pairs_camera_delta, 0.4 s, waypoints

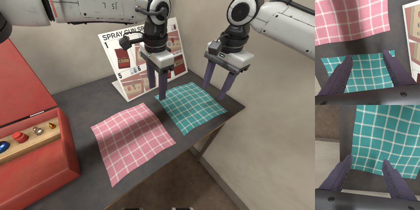R 217 -57 487, 6 65 76, -50 -64 58, 66. L -2 -56 487, 2 66 75, -51 -64 57, 66. Head 0 48. Camera 445, 0 -67 -74

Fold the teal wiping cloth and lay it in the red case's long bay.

R: position x=+9 y=+2 z=-2 rotation rx=-0.1 ry=+0.8 rz=+0.7 | L: position x=+9 y=+0 z=+0 rotation rx=+0.0 ry=+0.8 rz=+0.7
